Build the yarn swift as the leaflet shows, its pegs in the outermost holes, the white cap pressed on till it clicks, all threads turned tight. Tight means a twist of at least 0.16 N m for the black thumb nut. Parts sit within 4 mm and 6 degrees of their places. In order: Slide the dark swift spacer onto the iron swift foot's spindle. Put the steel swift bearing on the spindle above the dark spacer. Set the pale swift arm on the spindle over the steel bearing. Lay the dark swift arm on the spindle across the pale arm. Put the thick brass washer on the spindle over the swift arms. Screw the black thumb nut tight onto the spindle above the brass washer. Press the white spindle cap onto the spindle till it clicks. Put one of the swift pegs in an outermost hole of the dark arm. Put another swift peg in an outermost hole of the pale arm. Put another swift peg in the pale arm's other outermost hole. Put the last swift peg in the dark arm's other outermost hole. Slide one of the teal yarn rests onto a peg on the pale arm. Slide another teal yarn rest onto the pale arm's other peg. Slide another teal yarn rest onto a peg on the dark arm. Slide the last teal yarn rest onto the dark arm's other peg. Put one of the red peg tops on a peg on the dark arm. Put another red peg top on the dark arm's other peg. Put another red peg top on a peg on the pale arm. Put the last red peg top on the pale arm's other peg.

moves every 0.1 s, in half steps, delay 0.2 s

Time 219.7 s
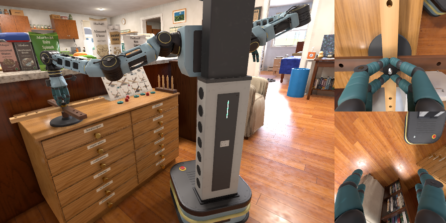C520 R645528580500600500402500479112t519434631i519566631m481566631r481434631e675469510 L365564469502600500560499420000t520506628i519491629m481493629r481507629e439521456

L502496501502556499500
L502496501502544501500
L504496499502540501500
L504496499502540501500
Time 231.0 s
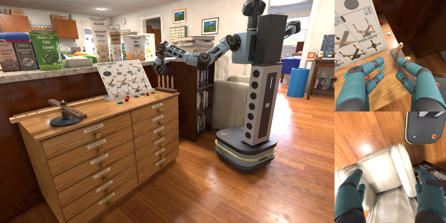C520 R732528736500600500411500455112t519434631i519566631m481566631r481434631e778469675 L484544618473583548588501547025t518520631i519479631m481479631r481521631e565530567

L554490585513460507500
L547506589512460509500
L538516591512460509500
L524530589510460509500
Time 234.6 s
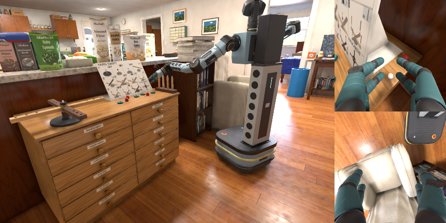C520 R732528736500600500411500455112t519434631i519566631m481566631r481434631e778469675 L460571660418556490489500599025t518520631i519479631m481479631r481521631e558539610

L488540497
L494536498
L501532498
L501520498
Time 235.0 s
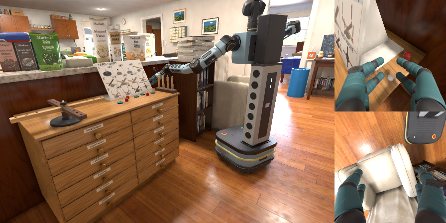C520 R732528736500600500411500455112t519434631i519566631m481566631r481434631e778469675 L457579660418556491489500599025t518520631i519479631m481479631r481521631e559539614

hold
hold
hold
hold
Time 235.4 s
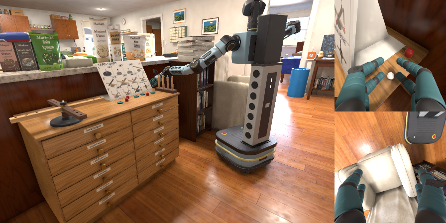C520 R732528736500600500411500455112t519434631i519566631m481566631r481434631e778469675 L457582660418556491489500599025t518520631i519479631m481479631r481521631e559539615

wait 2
Lt500495500i500506500m500505500r500495500
hold
Lt500495500i500506500m500505500r500495500
Lt500499500i500502500m500501500r500499500
Lt500496499i500506498m500506498r500494498
Lt500498500i500502500m500503500r500497500
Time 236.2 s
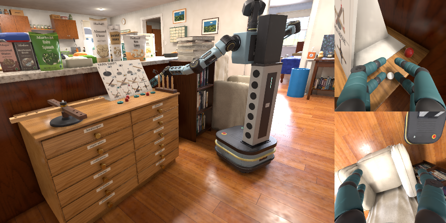C520 R732528736500600500411500455112t519434631i519566631m481566631r481434631e778469675 L457582660418556491489500599014t518515631i519485631m481484631r481516631e559539615

Lt500497499i500505498m500505498r500495498
Lt500495498i500509496m500510496r500490496
Lt500493497i500512495m500514494r500486494
Lm500513495
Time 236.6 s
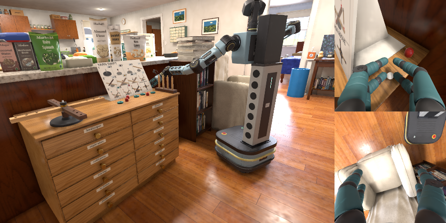C520 R732528736500600500411500455112t519434631i519566631m481566631r481434631e778469675 L457582660418556491489500599007t518512630i519489630m481486631r481514631e559539615

L501490498i500505498m500512495r500488495
L501476498t500504501i500495502m500503499r500497499e492492490
L501468504500502500500t500505503i500491504m500500501r500499501
L498468514500508500500t500504502i500492503m500501501
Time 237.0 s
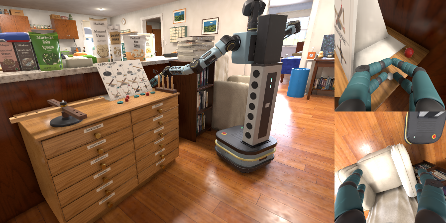C520 R732528736500600500411500455112t519434631i519566631m481566631r481434631e778469675 L457582660418556491489500599000t518509629i519496628m481487630r481514630e559539614

L498472531500518500500
L496472547500528500500r500497500
L497472559500538500500m500503500
L500468564502542501500r500496499
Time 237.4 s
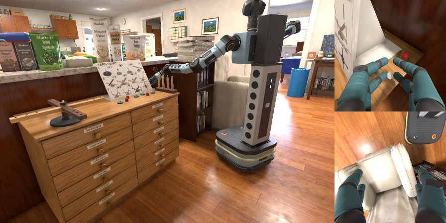C520 R732528736500600500411500455112t519434631i519566631m481566631r481434631e778469675 L457576664417556496496500600009t518513631i519488631m481485632r481515632e558537614

L504462563502544501500
L507456562502546501500m500504498r500496498
L510450554500546500500
L515442545500546500500r500496498
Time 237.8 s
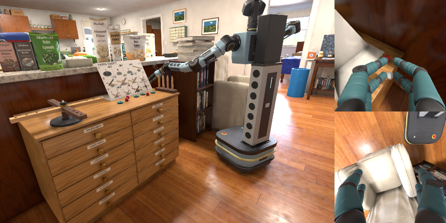C520 R732528736500600500411500455112t519434631i519566631m481566631r481434631e778469675 L457571676419556517521500598010t518513631i519487631m481485632r481514632e556535613

L523436531502546501500m500504498r500495498
L527430515502546501500e480468441
L532430498502546501500m500505498
L533432484500546500500r500495498
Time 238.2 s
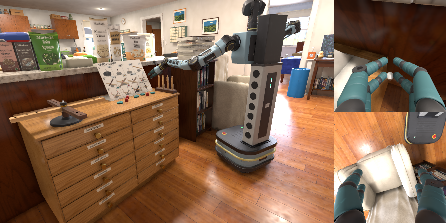C520 R732528736500600500411500455112t519434631i519566631m481566631r481434631e778469675 L460560684427556539547500588010t518513631i519487631m481486631r481514631e553532606

L536434474500546500500m500505499
L536436466501546498500r500494498
L536438458501546498500m500506499
L535440453501546498500
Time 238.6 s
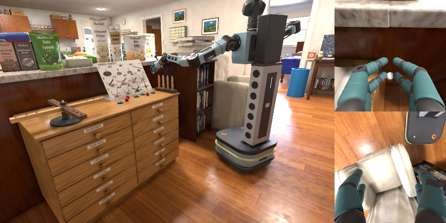C520 R732528736500600500411500455112t519434631i519566631m481566631r481434631e778469675 L466549682440556558570501572010t518513631i519487631m481486631r481514631e551523592

L536444451500546500500m500506498
L536446450500544500500r500494498
L536450450501534498500
L536454450501520498500m500507497
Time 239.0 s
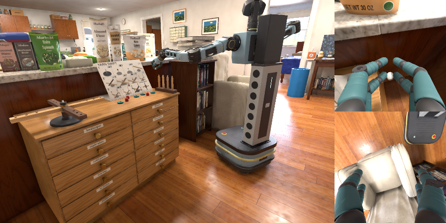C520 R732528736500600500411500455112t519434631i519566631m481566631r481434631e778469675 L473539674458556572587501550010t518513631i519487631m481486632r481514631e551516581

L529468460r500493497
L519488476
L509502490
L503504497
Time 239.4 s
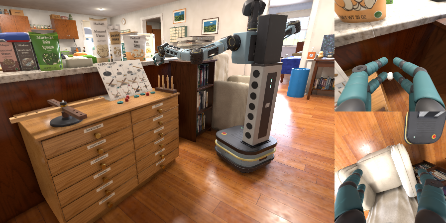C520 R732528736500600500411500455112t519434631i519566631m481566631r481434631e778469675 L478531666467556576592500539010t518513631i519487631m481486631r481514631e554519577

Lr500492497
Lr500492498
Lm500507497
hold
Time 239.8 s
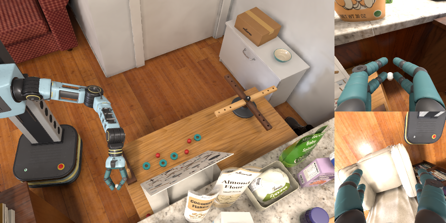C557 R191791368500600500599500511112t519434631i519566631m481566631r481434631e169732441 L453795343503556417400500497010t518513631i519487631m481486631r481514631e414782454

Lm500508497r500491497
hold
hold
B500501500
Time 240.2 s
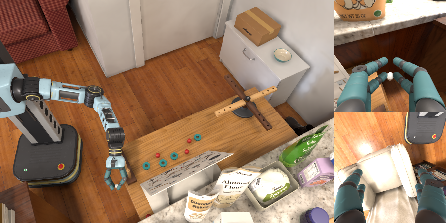C557 R191791368500600500599500511112t519434631i519566631m481566631r481434631e169732441 L453795343503556417400500496010t518513631i519487631m481486631r481514632e414782454

B500505502
B500512505
Lr500490496 B500519509
B500525511
B500531514
